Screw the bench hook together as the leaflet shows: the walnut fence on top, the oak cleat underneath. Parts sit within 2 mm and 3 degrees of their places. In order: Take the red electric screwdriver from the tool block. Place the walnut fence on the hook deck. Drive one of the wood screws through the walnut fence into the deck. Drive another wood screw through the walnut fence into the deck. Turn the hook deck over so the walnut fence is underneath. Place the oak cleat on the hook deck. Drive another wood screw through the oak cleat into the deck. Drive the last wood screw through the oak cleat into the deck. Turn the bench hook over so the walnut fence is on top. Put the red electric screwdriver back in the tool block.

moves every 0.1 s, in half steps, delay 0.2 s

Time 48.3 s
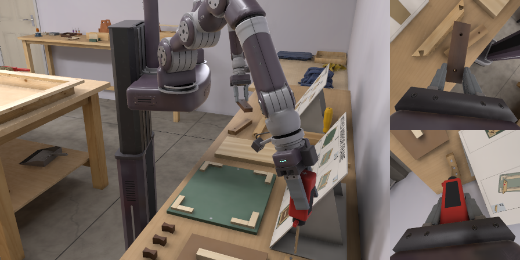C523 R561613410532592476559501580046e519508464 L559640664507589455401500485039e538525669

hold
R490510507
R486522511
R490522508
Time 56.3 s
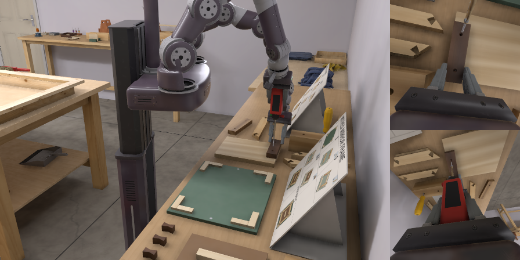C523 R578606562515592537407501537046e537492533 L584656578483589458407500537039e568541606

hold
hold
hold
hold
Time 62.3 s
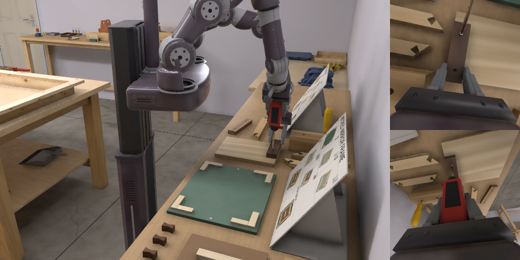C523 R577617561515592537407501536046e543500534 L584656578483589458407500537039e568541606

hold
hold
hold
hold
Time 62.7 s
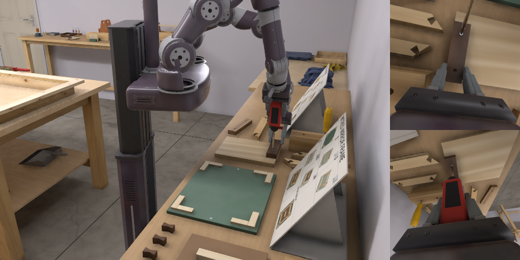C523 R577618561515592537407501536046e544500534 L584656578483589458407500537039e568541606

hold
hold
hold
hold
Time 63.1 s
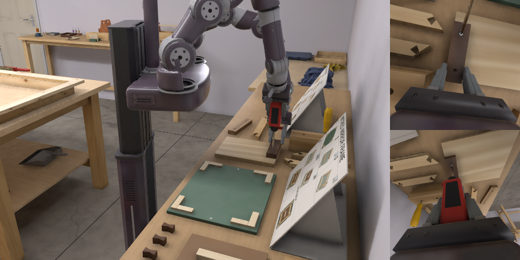C523 R577618561515592537407501536046e544500534 L584656578483589458407500537039e568541606

hold
hold
hold
hold
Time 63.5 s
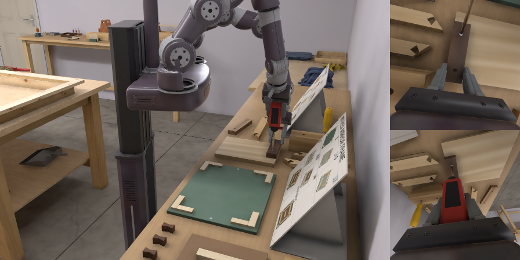C523 R577618561515592537407501536046e544501534 L584656578483589458407500537039e568541606

hold
hold
R500510500
R500512500
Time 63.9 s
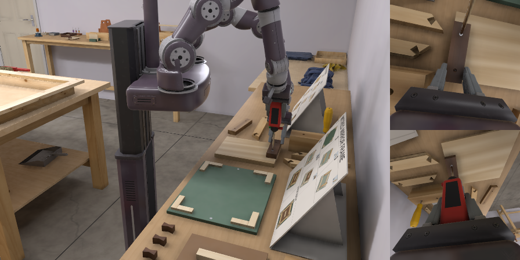C523 R577618561515592537407501536046e544501534 L584656578483589458407500537039e568541606

hold
hold
R500514500
hold
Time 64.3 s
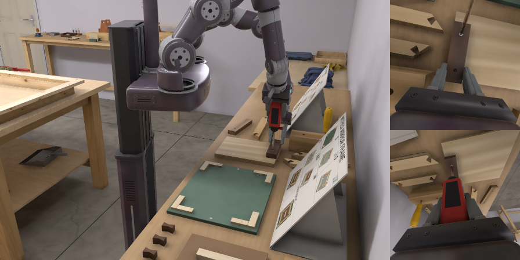C523 R577618561515592537407501536046e544501534 L584656578483589458407500537039e568541606

hold
hold
R500516500
hold
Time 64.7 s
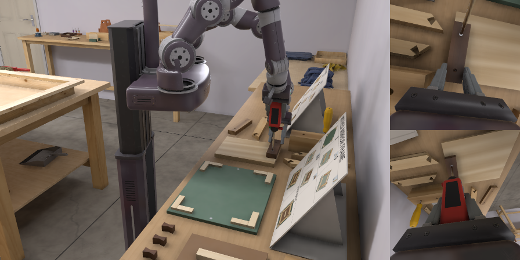C523 R577618561515592537406501535046e544501534 L584656578483589458407500537039e568541606

hold
hold
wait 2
R500518500
R500520500
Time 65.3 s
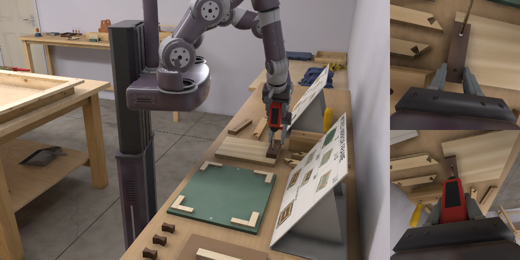C523 R577618561515592537406501535046e544501534 L584656578483589458407500537039e568541606

hold
hold
hold
R500522500
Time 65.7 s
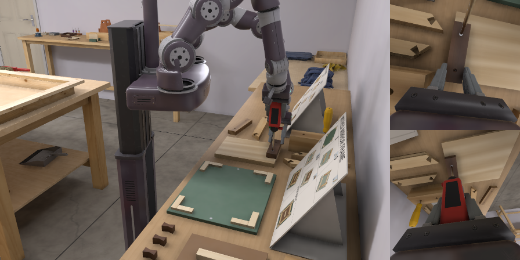C523 R577618561515592537406501535046e544501534 L584656578483589458407500537039e568541606

hold
hold
hold
R501506498 L498504499500502500515
R501490498
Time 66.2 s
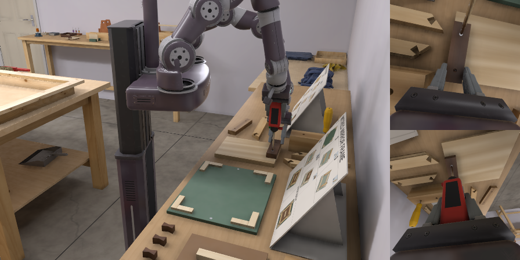C523 R577618561515592537406501535046e544501534 L584656578483589458407500537039e568541606

R499468497 L498502499
R491446491498504499500 L497494501500500500500
R469444462498512499500 L495482502
R450458431500522500500 L495470506
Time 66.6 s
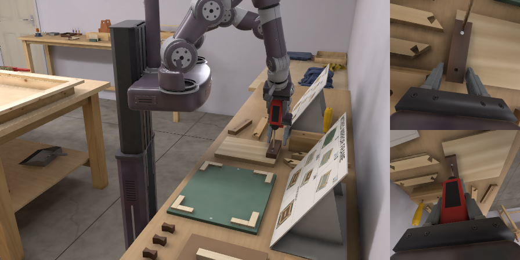C523 R577613560515592536407501538046e540496533 L584657578482589458408500538054e568541606

R450472409502528501500 L499462526500494500500
R457480397500530500500 L506462549500490500500
R463486393500530500500e470478442 L510474575500484500500
R467488395497532501500e473482444 L510488593500480500500
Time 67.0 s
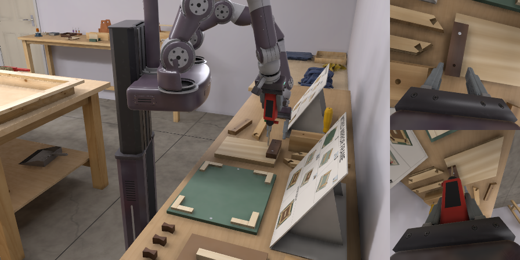C523 R569606545521592534415500552046e532489526 L584650582484589457406500535054e567536608

R471490392497532501500 L510494602500476500500
R471492390497532501500 L507494600502478501500
R473492386500532500500 L504494581502482501500
R476492385500532500500 L504496559502486501500
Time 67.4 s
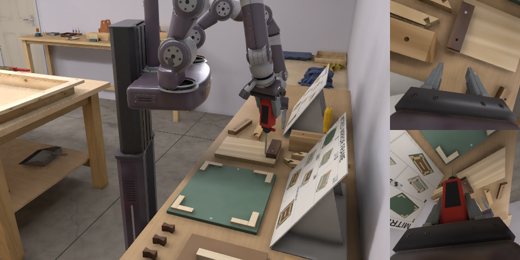C523 R562604523528592528429500570046e525485513 L587648601491589455402500521054e566532623

R478494384497532501500 L501498531
R480496385497532501500
R483496384498532499500
R485496385500532500500 L498500499
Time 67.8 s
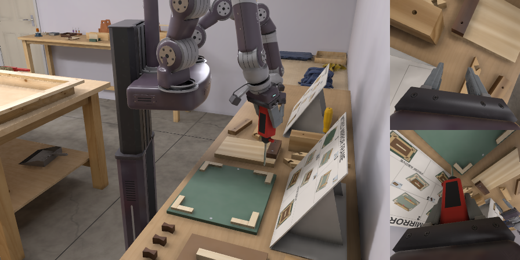C523 R558602499534592521447500585046e519484501 L588647612494589455401500513054e565532632

R485496385499532502500
R487498386497532501500
R489500385498532499500
R493500387498532499500
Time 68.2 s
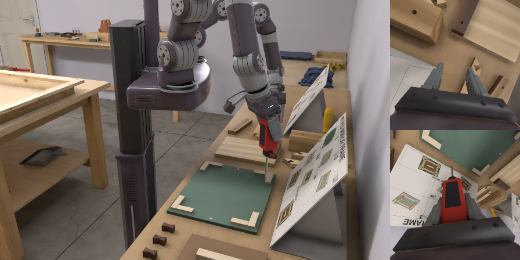C523 R555602475538592513468500595046e515485490 L588647612494589455401499513054e565532632

R495502386497534501500
R498504385499532502500
R502506386500532500500
R508508387498532499500
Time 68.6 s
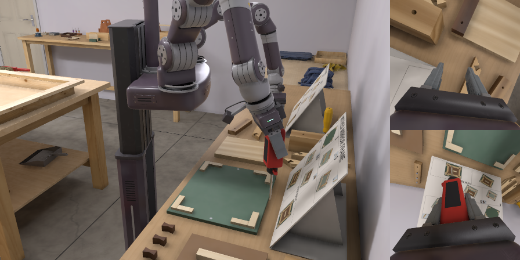C523 R554603451539592504491500600046e513489480 L588647612494589455401499513054e565532632

R514512388498532499500
R523514392498532499500
R537522400498534499500
R548528414498532499500
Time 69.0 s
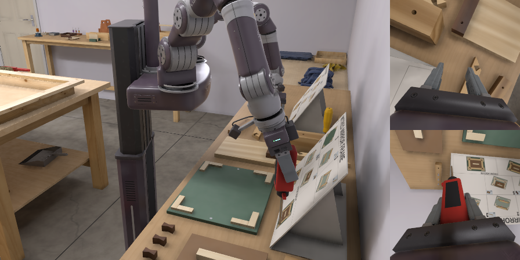C523 R557607427539592495513499599046e513498469 L588647612494589455401499513054e565532632

R548528439498526499500
R541520464496520498500
R522508486496512498500
hold
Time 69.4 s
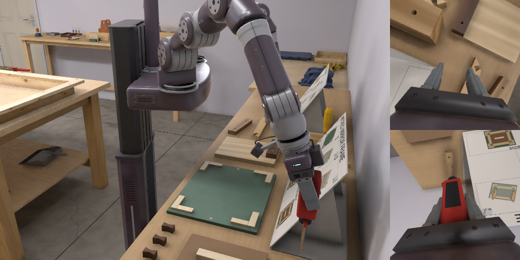C523 R566613410537592487534499594046e519510462 L588647611494589455401499513054e565532632

hold
hold
hold
R499496502
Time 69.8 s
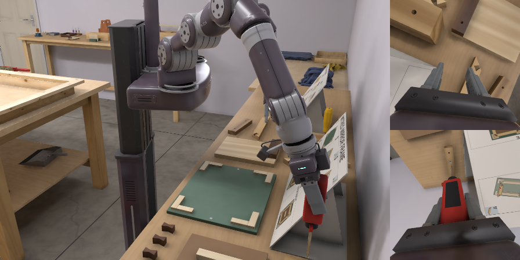C523 R568614409537592485537500593046e521513461 L588647612494589455401499513054e565532632

hold
hold
hold
hold
hold
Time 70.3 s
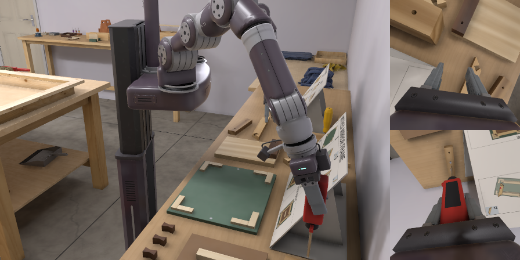C523 R568614409537592485537500593046e521513461 L588647612494589455401499513054e565532632

R497494503 L498500504
hold
L498498504
L498498504
hold
R497498503
R492504503
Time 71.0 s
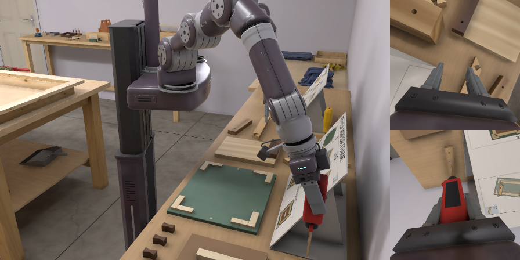C523 R568614409537592485537500593046e521513461 L588647612494589455401499513054e565532632

R485510504
R488510503
R494508504
R497508503
